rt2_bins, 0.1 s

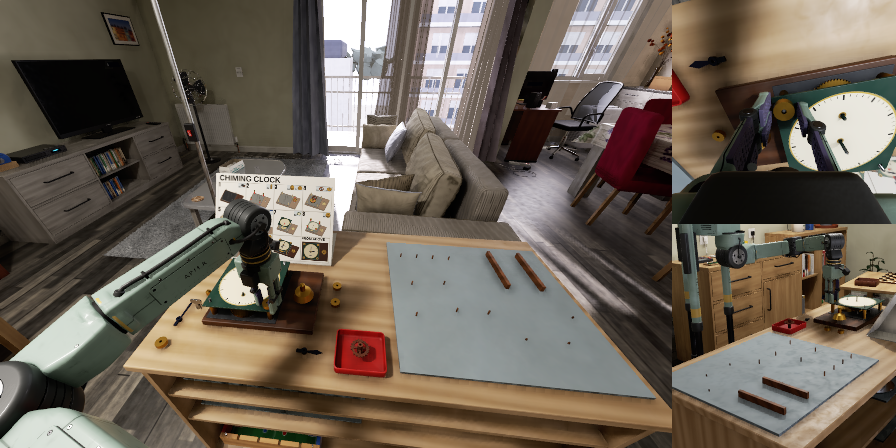R 681 90 92, 1 0 -100, 44 90 0, 33. Base. Camera 243 -14 604, 82 -13 -56, -16 -99 0

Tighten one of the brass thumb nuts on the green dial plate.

0 128 128 128 128 128 170 172 128 128 128
